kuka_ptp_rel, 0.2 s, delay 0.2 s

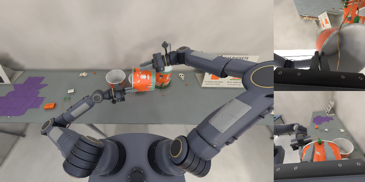R joints 23 31 35 91 38 61 79, 489 -30 397, 0 94 -34, 100 0 0, 26. L joints 66 95 88 126 -65 27 -38, 408 12 285, 25 -97 -3, 97 25 1, 4. Torso joints 573. Base. Head 0 54. Camera 46 0 776, 58 0 -81, 0 -100 0

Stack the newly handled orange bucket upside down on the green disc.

R: PTP_REL {A1 -1.80, A2 1.89, A3 0.36, A4 1.16, A5 0.94, A6 -3.56, A7 -1.05}
L: GRIP(0.2)
